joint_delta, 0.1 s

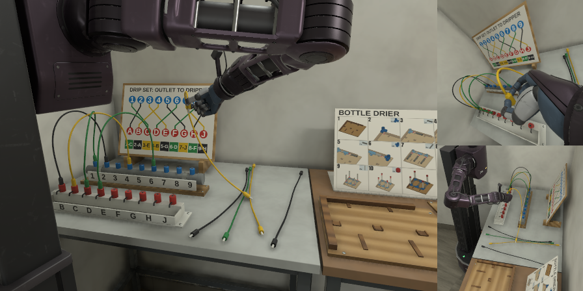R joints 79 72 -98 126 123 -30 39, 353 -76 314, -49 79 -37, 85 35 -39, 2, tips 15 28 90, 16 48 91, 6 38 52, -8 37 47, -19 35 43. Torso joints 791. Base. Camera -285 -541 420, 84 47 -27, 49 -87 -1

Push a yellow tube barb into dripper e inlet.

R364434536480584562304498t501513494i502488493m500500500r500500500l500500500 B500500500
